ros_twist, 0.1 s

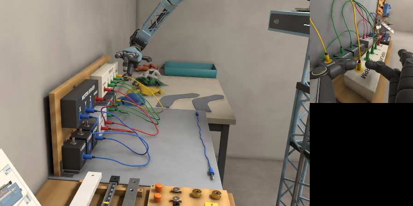R 738 -394 190, 34 82 -46, 11 46 88, 19, tips 0 -23 157, 30 103 172, 0 19 160, -30 103 172. Base. Camera 880 1143 529, -18 -94 -30, -98 18 4

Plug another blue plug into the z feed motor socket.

twist: {linear: {x: -0.111, y: 0.009, z: 0.092}, angular: {x: -0.43, y: -0.01, z: -0.07}}
gripper: {position: 0.024}
thumb: {thumb_x: 0.000, thumb_y: 0.011, thumb_z: 0.010}
index: {index_x: 0.000, index_y: 0.058, index_z: -0.044}
middle: {middle_x: 0.000, middle_y: 0.000, middle_z: 0.000}
ring: {ring_x: 0.000, ring_y: 0.000, ring_z: 0.000}
cmd_vel: {linear: {x: 0.000, y: 0.000}, angular: {z: 0.00}}
